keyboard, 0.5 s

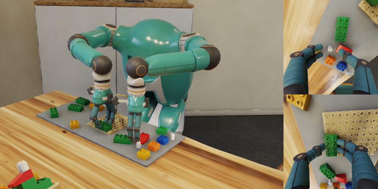R -137 516 1030, -1 100 0, 62 0 78, 25, tips 0 -21 144, 12 21 146, -12 21 146. L -8 488 907, 1 100 0, 15 0 99, 40, tips 0 29 145, 12 -29 146, -12 -29 146. Base. Camera 552, 1 36 93, 100 -3 0

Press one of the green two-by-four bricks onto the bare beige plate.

R> r7 x15 thumb 0 -3 2 index 0 2 2 middle 0 3 2
